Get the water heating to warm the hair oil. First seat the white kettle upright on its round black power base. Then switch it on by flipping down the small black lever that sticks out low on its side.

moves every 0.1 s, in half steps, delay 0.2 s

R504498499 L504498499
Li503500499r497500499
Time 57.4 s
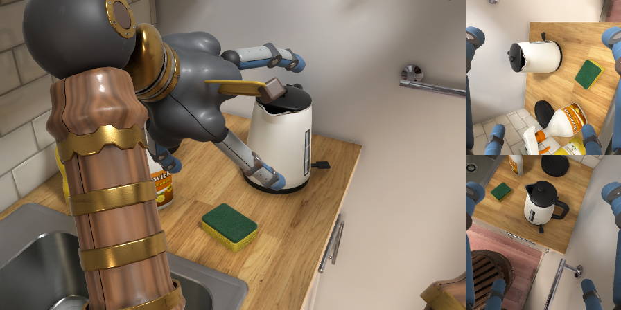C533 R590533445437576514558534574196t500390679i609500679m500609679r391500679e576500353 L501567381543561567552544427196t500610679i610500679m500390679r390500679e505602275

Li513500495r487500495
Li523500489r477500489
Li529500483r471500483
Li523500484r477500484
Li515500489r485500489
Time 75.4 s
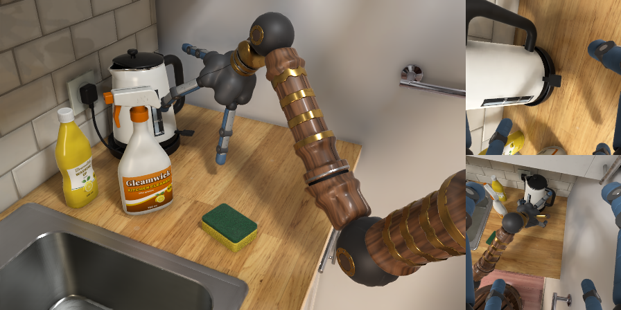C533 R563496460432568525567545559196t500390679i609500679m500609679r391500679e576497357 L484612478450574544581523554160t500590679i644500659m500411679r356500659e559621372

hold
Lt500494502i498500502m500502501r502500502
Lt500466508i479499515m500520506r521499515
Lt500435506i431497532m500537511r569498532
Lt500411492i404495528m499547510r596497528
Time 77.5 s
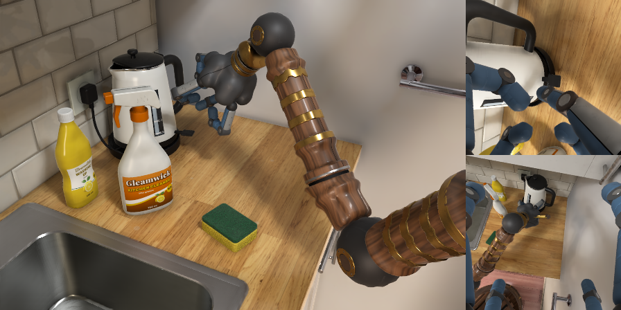C533 R563496460432568525567545559196t500390679i609500679m500609679r391500679e576497357 L483614478450574544581523554015t500500678i534500632m500466632r466500632e559621372

L481548511
L490544506
L498536501
L502524499
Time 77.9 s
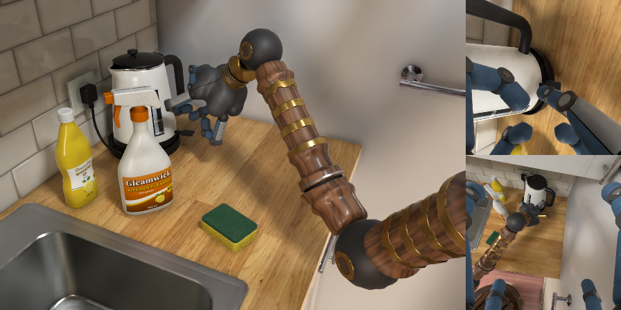C533 R563496460432568525567545559196t500390679i609500679m500609679r391500679e576497357 L479624481450575544581523554015t500500678i534500632m500466632r466500632e558622370

L504516499
L504514499
L503514500
L502516499
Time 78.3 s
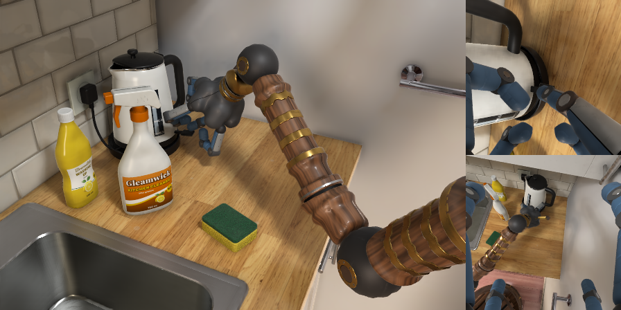C533 R563496459432568525567545559196t500390679i609500679m500609679r391500679e576497357 L479629481450574544581523554014t500500678i534500632m500466632r466500632e559623368

L502512499
Lt500501501
L500494500
L502478499t500503502
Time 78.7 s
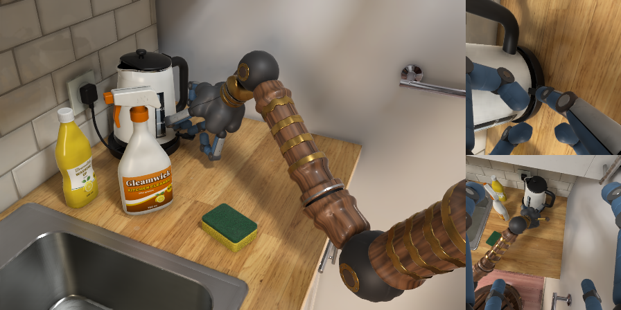C533 R563496459432568525567545559196t500390679i609500679m500609679r391500679e576497357 L479632481450574544581523554012t500498677i534500632m500466632r466500632e559624367

L508456493t500504502
L521436484
L536428474t500501500
L548432464t500499500
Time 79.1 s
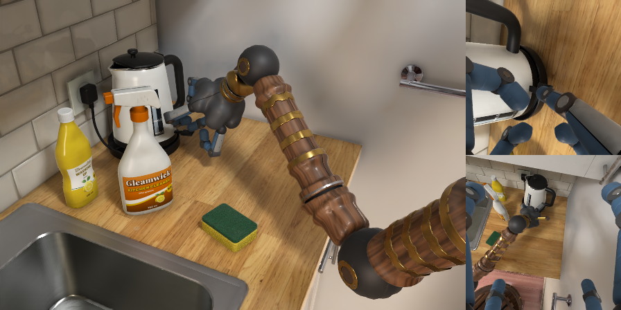C533 R562496460432568525567545559196t500390679i609500679m500609679r391500679e576497357 L480626480450574544581523554015t500501679i534500632m500466632r466500632e559623369

L551442461
L546452465t500499500
L536464474
L525476483
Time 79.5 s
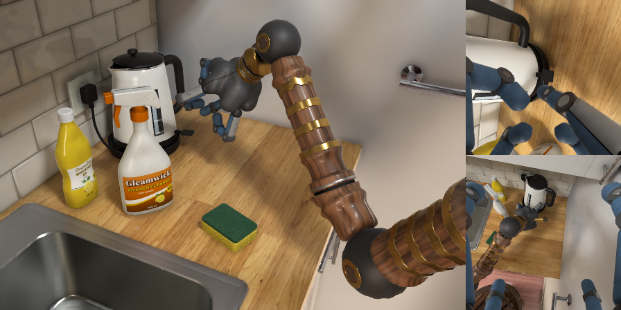C533 R563496459431568525567545559196t500390679i609500679m500609679r391500679e576497357 L489612473450574545581523554015t500501679i534500632m500466632r466500632e562624368

L515484490
hold
L504496499
hold
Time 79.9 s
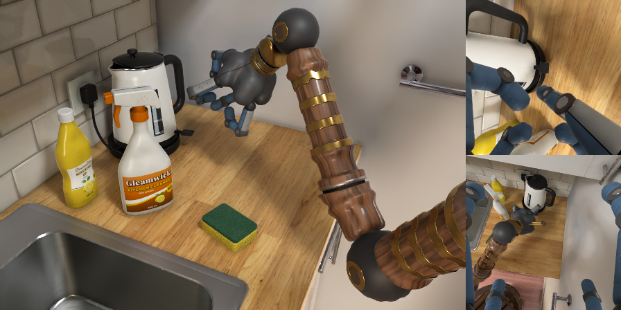C533 R563496460432568525567545559196t500390679i609500679m500609679r391500679e576497357 L493608469450574544581523554015t500500679i534500632m500466632r466500632e562624368

hold
L494506505
L483516514
L470528523e483496504
